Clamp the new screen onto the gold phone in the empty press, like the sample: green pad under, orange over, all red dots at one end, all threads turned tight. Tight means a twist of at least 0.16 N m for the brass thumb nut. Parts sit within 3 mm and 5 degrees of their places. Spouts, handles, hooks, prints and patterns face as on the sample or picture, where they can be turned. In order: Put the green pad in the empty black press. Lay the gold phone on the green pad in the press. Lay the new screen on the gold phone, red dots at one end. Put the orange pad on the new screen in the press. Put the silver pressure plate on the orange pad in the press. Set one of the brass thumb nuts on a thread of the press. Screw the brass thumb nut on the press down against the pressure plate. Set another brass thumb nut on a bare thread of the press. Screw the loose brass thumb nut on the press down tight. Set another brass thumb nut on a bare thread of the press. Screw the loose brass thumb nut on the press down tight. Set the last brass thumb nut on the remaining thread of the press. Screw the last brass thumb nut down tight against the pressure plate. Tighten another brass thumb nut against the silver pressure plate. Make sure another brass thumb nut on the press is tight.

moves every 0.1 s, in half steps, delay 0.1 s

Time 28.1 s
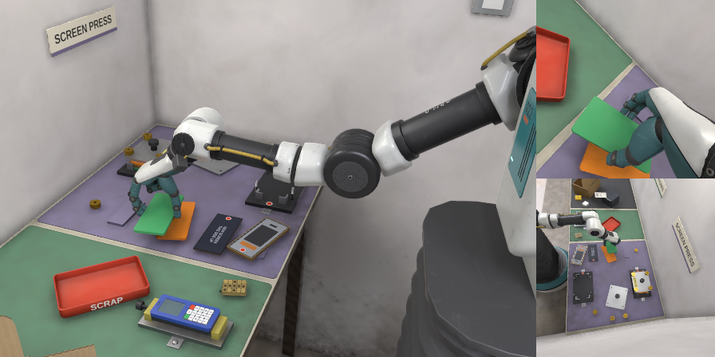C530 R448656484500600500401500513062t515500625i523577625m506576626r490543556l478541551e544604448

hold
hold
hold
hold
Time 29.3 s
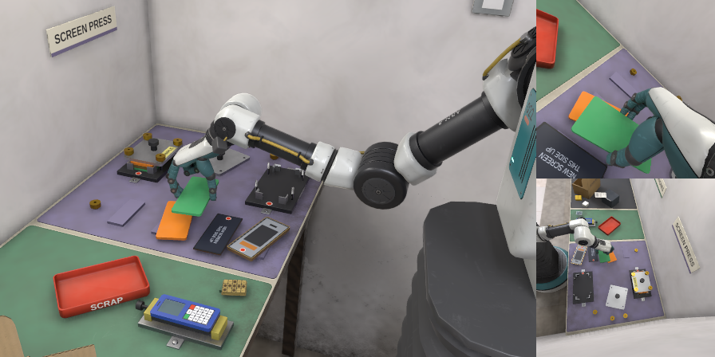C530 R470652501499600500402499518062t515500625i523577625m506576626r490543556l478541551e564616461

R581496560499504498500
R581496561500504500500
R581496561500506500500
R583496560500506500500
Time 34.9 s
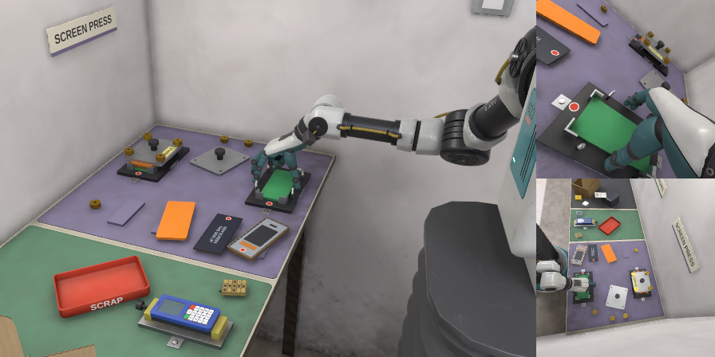C530 R514664535498600497404499528093t515493625i523601626m506601625r490541566l479539559e606609489

R496438475502504499500t500505500m500494500
R492432450502508499500t500505500m500495500
R487444423500512500500t500504500i500497500m500496500
R484466405499516498500
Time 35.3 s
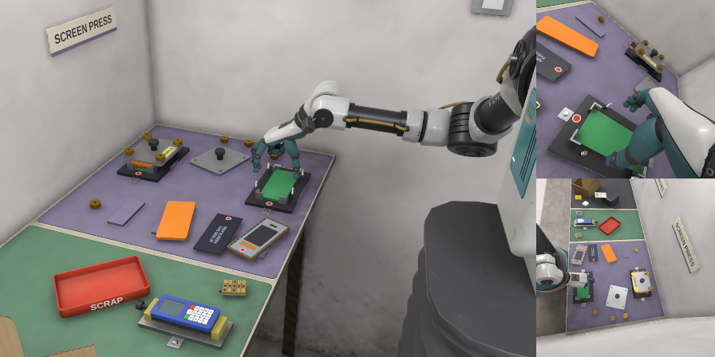C530 R512651528498600498405499532082t515498624i523596626m506595625r490541566l479539559e612606491

R482484392501518497500i500497500
R480492393502518499500t500506501i500499500m500497500
R480498393500518500500t500501500i500499500m500500499
R480502393499518498500t500506500i500499500m500497500r500500499
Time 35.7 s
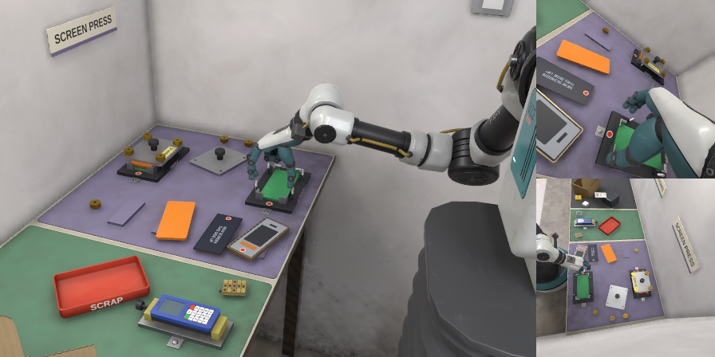C530 R509648505498600499411499545075t515503625i523593626m506592625r490541566l479539559e606622472

R482510397501516497500t500498499m500501500r500499500
R482520405501514497500
R487534428501512497500m500502500r500500501
R492542450502508499500t500498500
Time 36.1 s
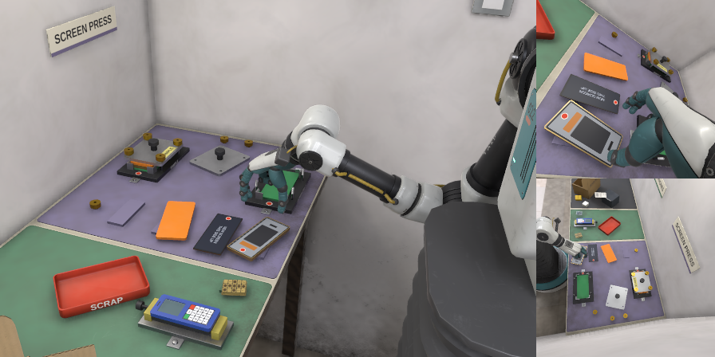C530 R505652484499600499417500555075t515502624i523592626m506592625r490540566l479539559e595633444

R497540472502504499500
R498530488
R500516496
hold
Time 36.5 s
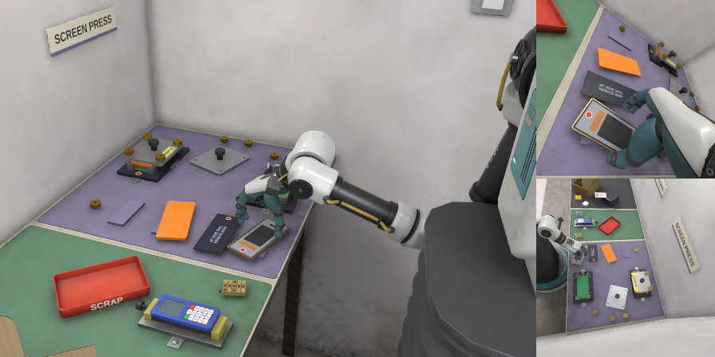C530 R504660479500600500418500558077t515501624i523592626m506593625r490540566l479539559e595634437

hold
hold
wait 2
R497498499
hold
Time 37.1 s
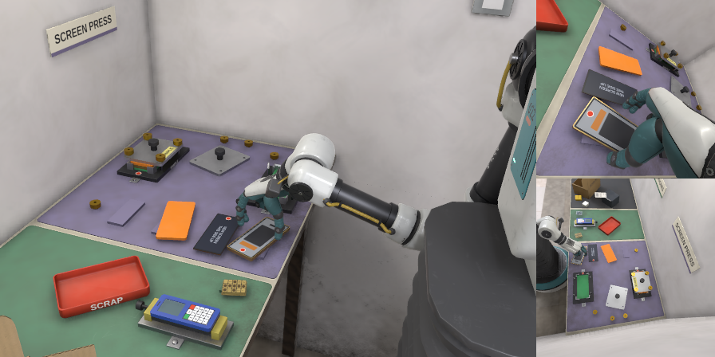C530 R504660479500600500418500558077t515501624i523592626m506593625r490540566l479539559e595634437

hold
hold
R500512500
R501526502
R501528502
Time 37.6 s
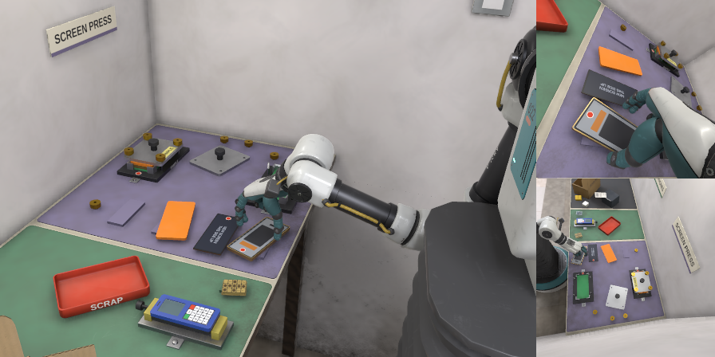C530 R504661479500600500418500558077t515501624i523592626m506593625r490540566l479539559e595634437

R499522498
R499512498
R501502497
hold
